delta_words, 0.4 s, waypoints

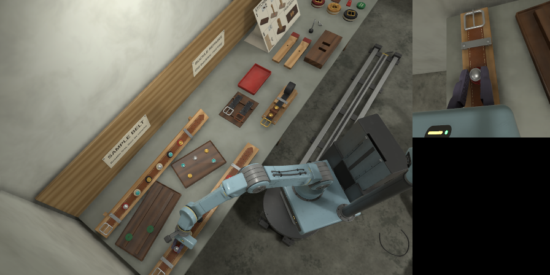R -206 1367 127, -43 64 -64, -83 0 56, 21. Base. Camera 1419, -4 89 44, 100 5 0

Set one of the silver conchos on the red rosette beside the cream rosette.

R down 7 close 21
